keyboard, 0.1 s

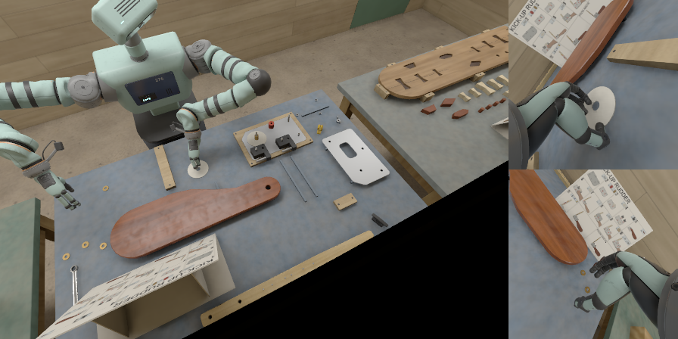R -609 693 324, 0 100 0, 59 0 -81, 51, tips 13 7 105, 18 71 106, 4 71 106. L -261 830 542, 0 100 0, -16 0 99, 25, tips 13 -14 90, 13 -65 91, 5 -36 63. Base. Camera 845, -2 85 52, 100 3 0

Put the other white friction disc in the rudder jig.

L> f5 x1
